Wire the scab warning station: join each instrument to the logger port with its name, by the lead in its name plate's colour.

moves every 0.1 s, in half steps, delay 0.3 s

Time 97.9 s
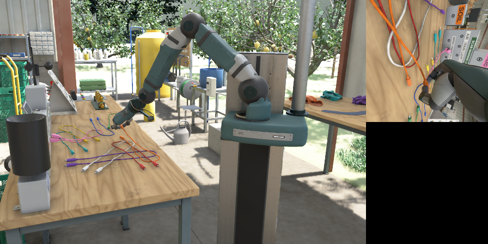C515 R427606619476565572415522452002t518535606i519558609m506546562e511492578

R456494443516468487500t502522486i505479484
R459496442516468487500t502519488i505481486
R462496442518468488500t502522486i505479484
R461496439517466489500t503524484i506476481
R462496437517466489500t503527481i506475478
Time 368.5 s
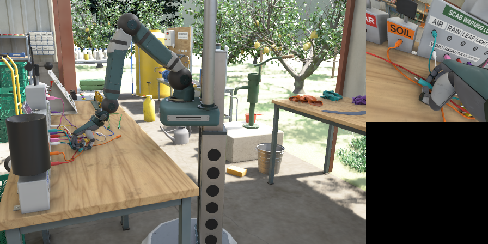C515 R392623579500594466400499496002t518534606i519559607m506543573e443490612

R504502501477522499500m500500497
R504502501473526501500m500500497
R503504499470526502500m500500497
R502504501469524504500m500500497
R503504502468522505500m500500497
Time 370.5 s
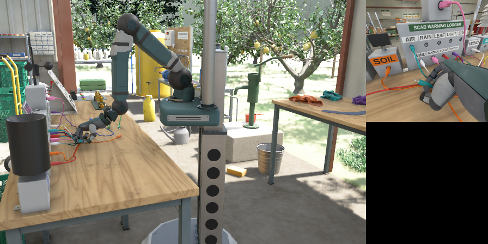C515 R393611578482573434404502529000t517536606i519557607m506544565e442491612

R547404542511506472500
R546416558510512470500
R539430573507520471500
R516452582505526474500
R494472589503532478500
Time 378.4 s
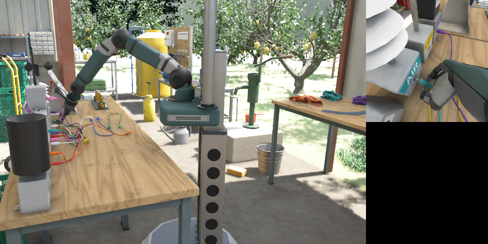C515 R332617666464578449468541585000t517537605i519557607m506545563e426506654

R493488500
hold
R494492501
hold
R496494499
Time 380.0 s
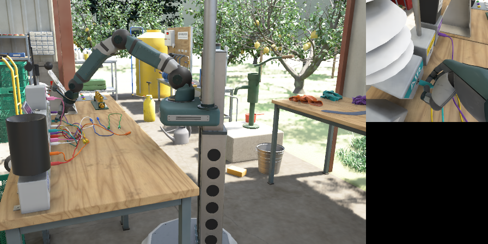C515 R330614666464578449468541585000t516537606i518558608m506545562e426506654

R482494491
Ri507473477
R485494493
hold
hold
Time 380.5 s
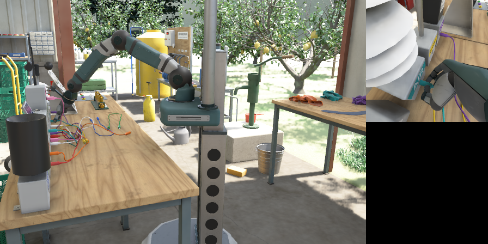C515 R328614665464578449468541585000t515538605i518558608m506545562e425507654

R492496497t504515491i504484490
R498498499500500500500t501500500i500499500
R498500499t500498500i500502500
R498500499t500496500i500504500
R500500500t500493499i499506499m500499503
R502496504t502493500i499506499m500499506
R510480514500502500500t502496501i499503500m500500507
R520462520t502499501m500500506
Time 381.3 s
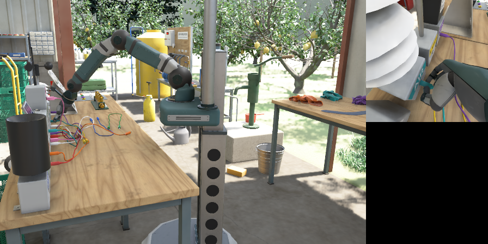C515 R328614665464578449468541585003t515535606i518560608m506545562e426506654

R542444516504496501500i500499500m500500505
R563438503508488498500t501501500m500499504
R583440487513480499500
R592448476516474498500t500499500i500501500m500500502
R596456469516472498500t500499500
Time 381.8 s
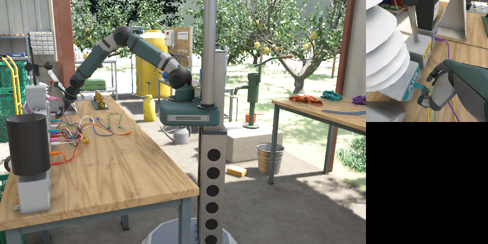C515 R332608669464579450468540586011t517529606i517565608m506544571e430500654

R598460466516472498500
R602466464516472498500
R602470461516472498500
R597476458517468496500
R588482452517466496500
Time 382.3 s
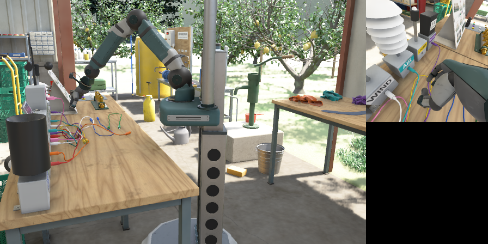C515 R356595663474585454450529582012t517528606i517566608m506544574e448482650

R575488451518464498500
R563492450517464499500
R549494451516464498500
R538498449516466498500
R527498448514464500500
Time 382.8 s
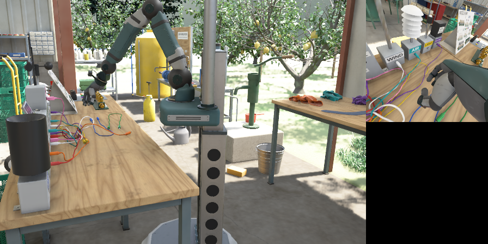C515 R380590654487591462430518569012t517528606i517566608m506544574e466471645

R519500448514464500500
R517498449514464500500
R518500450514464500500
R517500452515466503500
R516500453515466503500
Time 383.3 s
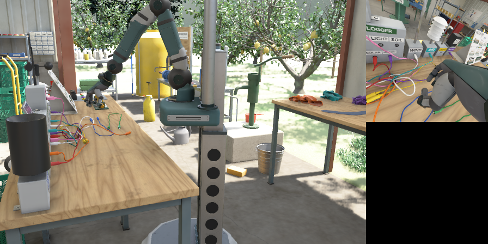C515 R390589642497596473412510546012t517528606i517566608m506544574e474468641

R516500453515466503500
R515500455515464503500
R517500456515464503500
R516500458515466503500
R514502457514466504500
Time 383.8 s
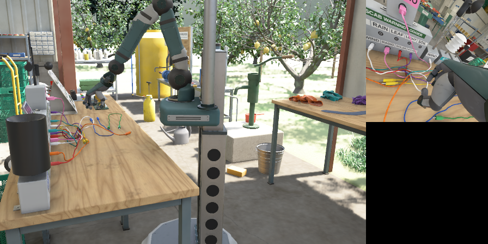C515 R394589631502599486402504517012t517528606i517566608m506544574e477467638

R511506457516466505500
R508516458516466505500
R503528459514466504500
R491552458514468504500
R483572460512474503500
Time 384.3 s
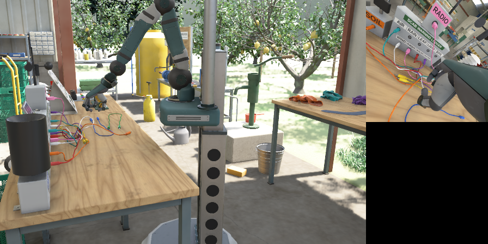C515 R398590622500600501401500486012t517528606i517566608m506544574e479467636

R480580468508482503500
R482574476503488502500
R489560483503492502500
R493546488
R497526493
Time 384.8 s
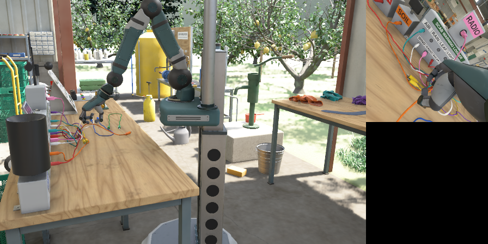C515 R395603613496599512407501462012t517528606i517566608m506544574e463473630

R499510497499500502500
R501500498
hold
hold
hold
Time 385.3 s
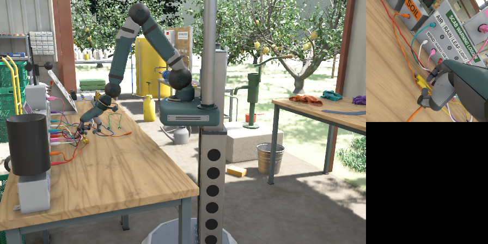C515 R393613611494599513409500459012t517528606i517566608m506544574e452479627

hold
R491502506500502500500t501505500i501495500
R483504515500504500500
R477506521500506500500t500504500i500495500
R476508522500506500500i500495500
R476508522500506500500i500496500
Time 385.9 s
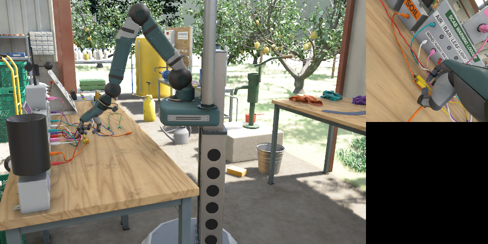C515 R392614611494599513409500460009t518530606i518564608m506544574e452479627

R476510522500506500500t500502500
R481516519500506500500t500503500
R487524513t500501500
R493526507t501501499i501497498m500500499
R498526503t500502500i500499500m500500501
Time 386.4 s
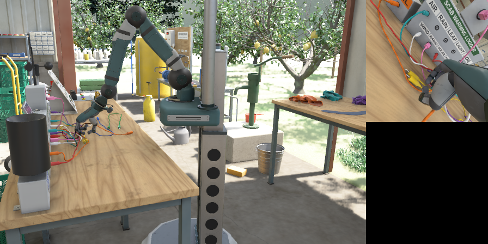C515 R386616616495599513406500465002t517534606i518558608m506544574e448481629

R499520502t500501499i500498499m500500499
R500516500t500502499i500498499
R497510501t500500499i500500499
R498506499t500497500i500504500m500500501
R499504497t500495501i499507501
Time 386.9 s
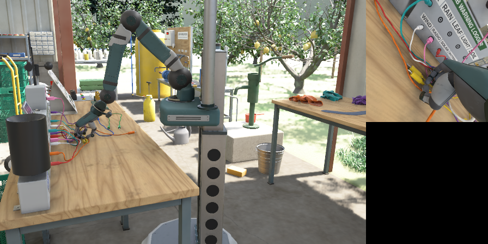C515 R385622617495599513406500465000t518536606i519556607m506544574e442486629

R499502494t500495501
R501502491500498500500i499505501m500500501
R503502488500496500500
R507502485501496498500i499503500
R508502484501496498500
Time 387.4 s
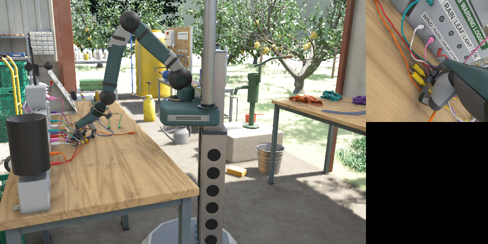C515 R385622617495599513406500465005t518532606i518561607m506544574e441487629

R508502484500496500500
R508502484500496500500
R508502488t501499501i500500501
R507504490t500504501i500496501
R505504492500498500500i501495500
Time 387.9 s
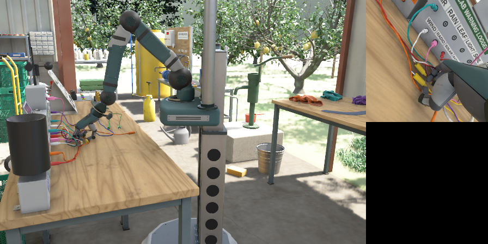C515 R386623613494599513408500462008t517532606i518564608m506544575e442487627

R504504493498500499500t501504500i501494499
R502504497492510497500i501494499
R500504500487520494500i501495500
R499502502481528492500i501495500
R501502503478532493500t501496500i500495500
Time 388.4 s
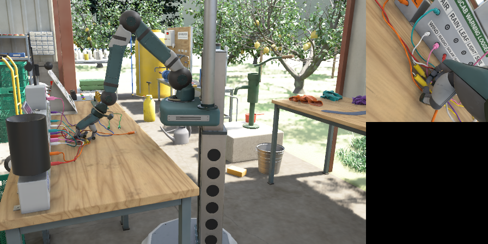C515 R387623611495599512408500462002t516535606i518560608m506544575e442486626

R501502503477532495500i500495500
R502502501478532497500t501500500i500499499
R502502501478532497500t501504499i500498498m500500498
R502502504477532499500t501507498i501497497m500500497
R501502503477532499500m500500497
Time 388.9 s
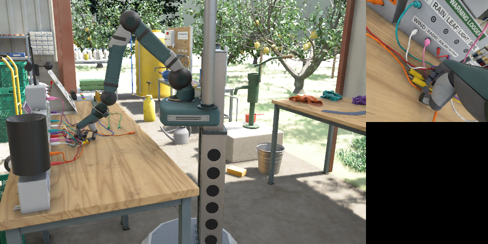C515 R388623611501600495401500486000t517533606i519553608m506543574e442487626

R501502503476530501500i501496498m500500497
R501502503476530504500m500500497
R502502501475530505500m500500497
R502504501474530507500t501505498m500500497
R502504501474528507500
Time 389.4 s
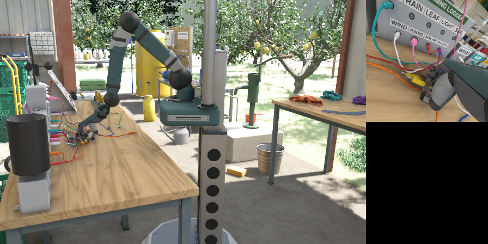C515 R388623610497597475401500513000t517536605i519553607m506544571e441487627

R502504501473528509500m500500497
R500504500472526510500
R500504500471526512500
R500506500471524512500m500500497
R502506501471522515500
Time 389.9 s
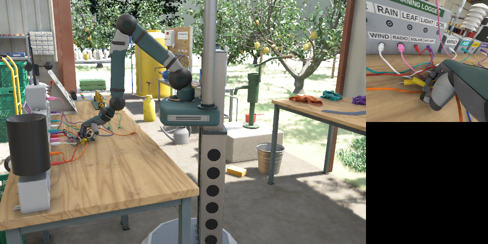C515 R388623610483588457407500537000t516536605i519553607m506544566e438490627

R502506501473518516500
R500504500483512511500m500501499
hold
hold
R500504500
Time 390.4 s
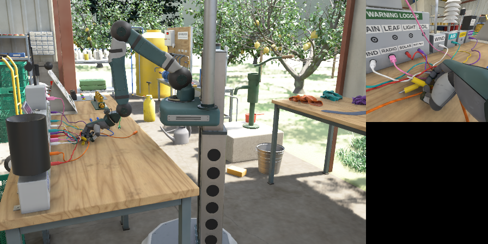C515 R387622609464573442415500553000t516537605i519553607m506544563e431497626

hold
hold
hold
hold
hold
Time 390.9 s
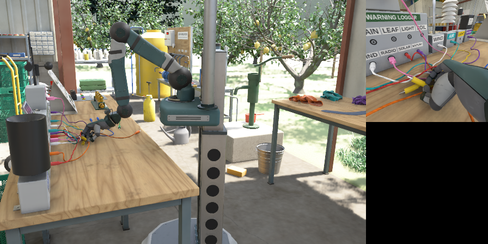C515 R387622609463572442415500553000t517537605i520553607m506545563e431498626

hold
hold
hold
hold
hold
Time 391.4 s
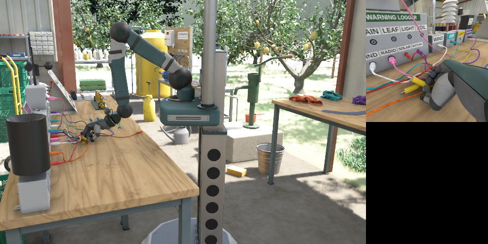C515 R387622609463572442415500553000t517537605i520553607m506545563e431498626

R500500500500500500500
hold
hold
hold
hold
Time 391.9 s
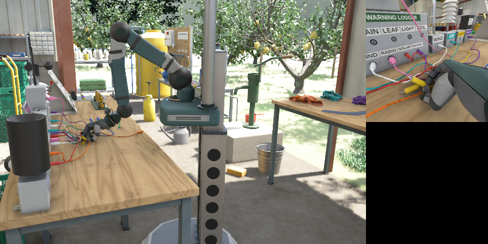C515 R387622609463572442415500553000t517536606i519553607m506545563e431498626

R500500500
hold
hold
hold
hold
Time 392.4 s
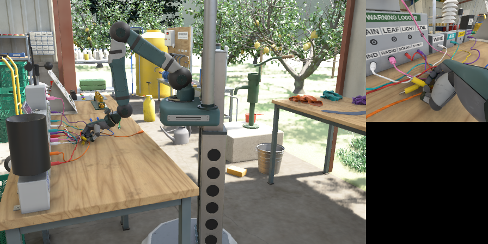C515 R387622609463572442415500553000t517536606i519553607m506545563e431498626

Rt501501500i499501500m500499503
Rt501495502i498508501m500499506
Rt501492501i498512501m500498509
Rt501491502i499511501m500500509
Rt500493500i499509500m500501507
Rt500495500i499506500m500501505
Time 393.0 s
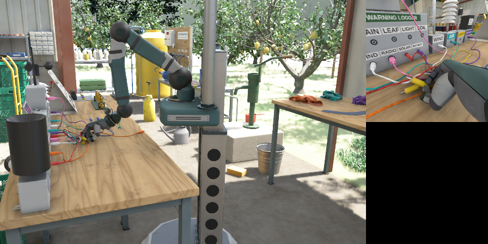C515 R387622609463572442415500553000t517536606i519555607m506544565e431498626

hold
Rt500501500
hold
hold
Ri499500500
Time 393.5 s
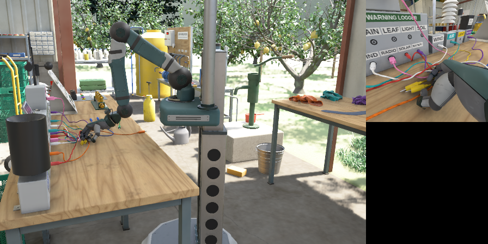C515 R387622609463572442415500553015t518526607i517568607m506544576e431498626

Rm500500499
R500500500501498498500
R499500502509494494500t500503499i500498499m500500497
R498498503518488488500t500500499i500500501m500500499
R497498505524484485500t500502499i500498500m500500499
R497498505526480486500t500501500
R498498503528478487500i500498499
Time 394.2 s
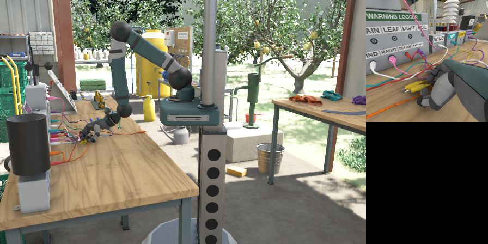C515 R387622609465575443415500552012t518528607i517567607m506544575e431497627

R498498503526476489500i500500501
R498498503526476489500t500501500i500498500
R495498504525474490500t500499500i500500501
R498498503526474493500t500502499i500498499
R498498503525472495500t500499500i500499500
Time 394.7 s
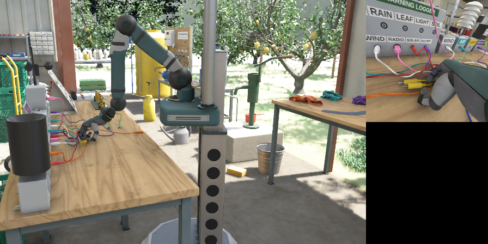C515 R388622611483589458407500536009t518530606i518564607m506543574e438490628

R499500502522474495500t500502499i500498499m500500499
R499500502521474497500t501504499i501496499m500500497
R501500503518478498500t501505499i501495498m500500497
R499498502516482498500t500499501i500501501m500500502
R500500500507490500500m500500503
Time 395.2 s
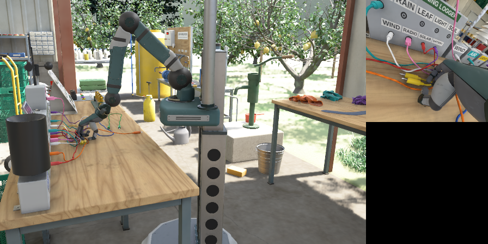C515 R387622613496597476401500514007t518531606i518563607m506543574e441487629

hold
Rm500501502
hold
hold
hold
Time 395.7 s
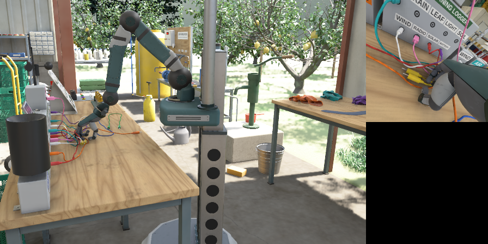C515 R388622613500599486400500501006t518532606i518562608m506543574e441486628

hold
R502502501503496499500i499500500m499500501
R503504499504494501500
R502504497504492501500m499500500
R501504496506492499500t500499500i499502500m500500499
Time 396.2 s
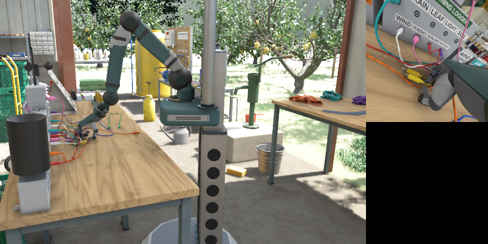C515 R388622613500599486400500501007t518531606i518562608m506544575e441486628

R497504493506492499500
R495504492506492499500t500497500i499504500
R495504490504492501500i499505501
R496504488504490501500
R497502486506490499500i499504502
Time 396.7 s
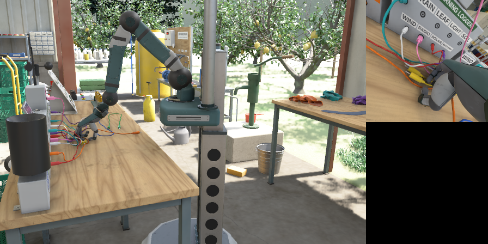C515 R388623613500600490400500494008t518530606i518563607m506544575e441487628

R498502484506490499500
R500504481503490499500i499503502
R503504478i499502502
R504504479500494500500
R504504483i499501502
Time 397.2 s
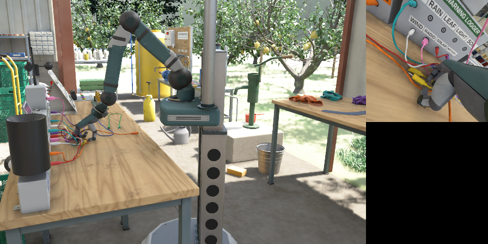C515 R387623610501600495401500486012t518528606i517566607m506544575e441487627

R505504489501496498500
R504506491
Ri500500501
Ri500499501
R502506497
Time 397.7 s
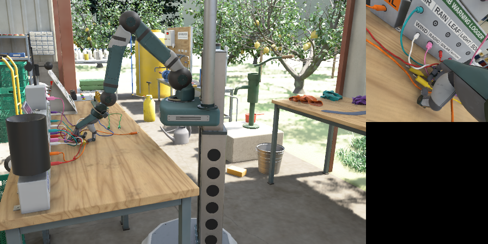C515 R388623607500600495402499483013t518528606i517568608m506544575e442487625

Rt500500501i500499501
Ri500499501
Ri500498501
hold
Ri500498500
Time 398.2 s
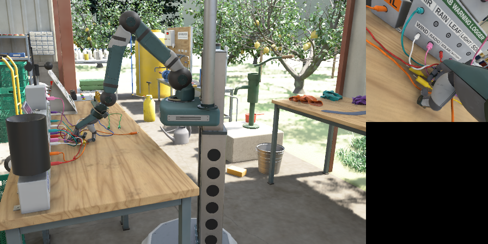C515 R388623606500600495402499483012t517528606i517567608m506544575e442487624

hold
hold
Ri500498500
Rt500501500
R501504498501498498500i500497499
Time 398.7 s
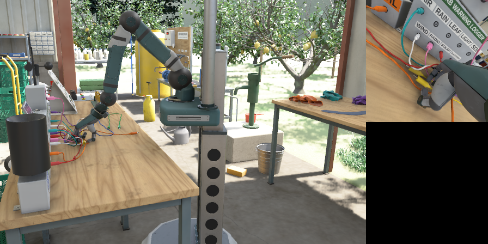C515 R388623606500600495402499482012t517528607i517566608m506544575e442487624

R499502497503496499500t501503499i501496498m500500498
R498498496506492499500t500501500i500499500m501500500
R498498492506490499500t500502499i500498499m500500499
R498498489504490501500t500501500i500498500m500500501
R499502490504490501500i500498500
